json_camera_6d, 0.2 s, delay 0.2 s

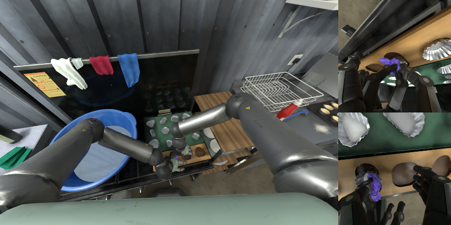R 89 291 775, 16 61 78, 97 -26 0, 86, tips 0 -53 145, 23 50 147, 0 51 147, -23 51 147. L 30 313 742, 23 21 95, -88 -37 29, 0, tips 0 18 145, 23 -77 145, 0 1 145, -23 -77 146. Base. Head -2 50. Camera 1520, 0 -64 -77
{"right": {"position": [0.089, 0.291, 0.775], "rotation": [-0.202, -0.754, 0.625, 0.967, -0.255, 0.004], "gripper": 0.086, "thumb": [0.000, -0.053, 0.145], "index": [0.023, 0.050, 0.147], "middle": [0.000, 0.051, 0.147], "ring": [-0.023, 0.051, 0.147]}, "left": {"position": [0.030, 0.313, 0.742], "rotation": [-0.413, 0.906, -0.098, -0.881, -0.370, 0.294], "gripper": 0.000, "thumb": [0.000, 0.018, 0.145], "index": [0.023, -0.077, 0.145], "middle": [0.000, 0.001, 0.145], "ring": [-0.023, -0.077, 0.146]}, "base": [0.000, 0.000, 0.000], "head": [-0.033, 0.874]}

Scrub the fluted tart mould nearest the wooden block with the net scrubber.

{"right": {"position": [0.083, 0.295, 0.777], "rotation": [-0.204, -0.752, 0.627, 0.963, -0.269, -0.009], "gripper": 0.086, "thumb": [0.000, -0.052, 0.146], "index": [0.023, 0.050, 0.147], "middle": [0.000, 0.052, 0.147], "ring": [-0.023, 0.051, 0.147]}, "left": {"position": [0.024, 0.313, 0.742], "rotation": [-0.412, 0.906, -0.097, -0.881, -0.369, 0.296], "gripper": 0.000, "thumb": [0.000, 0.004, 0.139], "index": [0.023, -0.076, 0.145], "middle": [0.000, 0.020, 0.134], "ring": [-0.023, -0.077, 0.146]}, "base": [0.000, 0.000, 0.000], "head": [-0.033, 0.874]}
